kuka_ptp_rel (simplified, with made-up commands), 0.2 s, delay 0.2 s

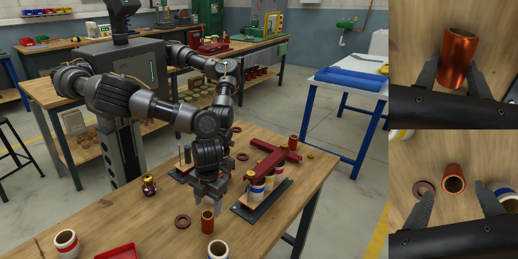R joints 99 10 -124 62 -65 23 -125, 648 -182 108, 0 0 -100, 100 0 0, 64. L joints 87 -2 -114 70 -67 5 65, 552 26 21, 0 0 -100, 99 -15 0, 41. Torso joints 760. Base. Camera 980 -609 695, -57 65 -49, 76 65 -3

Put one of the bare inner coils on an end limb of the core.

R: PTP_REL {A1 -0.03, A2 -0.05, A3 -0.04, A4 -0.13, A5 0.01, A6 0.07, A7 -0.06}
L: PTP_REL {A1 -0.02, A2 -0.03, A3 -0.02, A4 -0.11, A5 0.01, A6 0.05, A7 -0.06}
L: GRIP(64.2)
